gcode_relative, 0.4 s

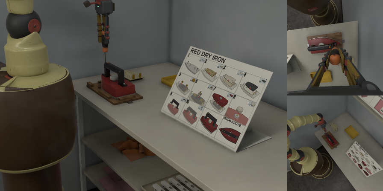R 469 82 243, 0 0 -100, 25 97 0, 30. Base. Camera -667 -1412 701, 63 68 -37, 74 -68 1

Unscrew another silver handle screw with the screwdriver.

G91 G1 X-1.3 Y-2.2 Z-0.5 A0.2 B-0.2 C-50.9 S21.5
